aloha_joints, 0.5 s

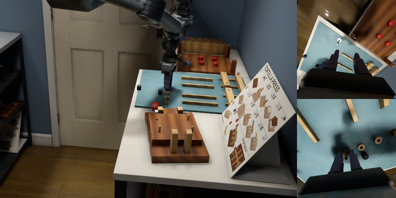R joints 75 -9 -115 72 -64 -7 -4, 398 85 38, 0 0 -100, -7 -100 0, 23. L joints 99 63 -114 118 -74 -3 88, 399 329 201, 0 0 -100, 82 57 0, 46. Torso joints 685. Base. Camera 684 -1498 759, -21 87 -45, 96 26 5
[1.735, 1.099, -1.986, 2.056, -1.300, -0.057, 1.542, 0.49, 1.314, -0.154, -2.007, 1.254, -1.117, -0.127, -0.068, 0.25, 0.685, 0.000, 0.000, 0.000]

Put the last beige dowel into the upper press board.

[1.735, 1.098, -1.985, 2.056, -1.300, -0.057, 1.542, 0.49, 1.327, -0.147, -1.995, 1.272, -1.132, -0.123, -0.057, 0.00, 0.686, 0.000, 0.000, 0.000]
